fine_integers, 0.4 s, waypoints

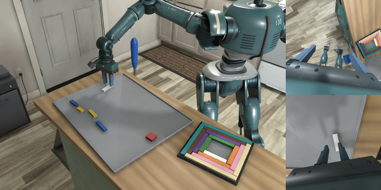R 14 -696 910, 0 0 -100, -69 -72 0, 30. L 496 79 1182, 0 0 -100, 0 -100 0, 110. Base. Camera 1083 -678 1602, -80 12 -59, 15 99 0
1384,-69649,90961,29143,-11684,69,3008,49650,7860,118218,31413,1,14,11000,0,0,0

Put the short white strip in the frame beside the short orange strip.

564,-70222,90661,29016,-12009,52,3008,49660,7907,118188,31415,8,10,11000,1,-1,0
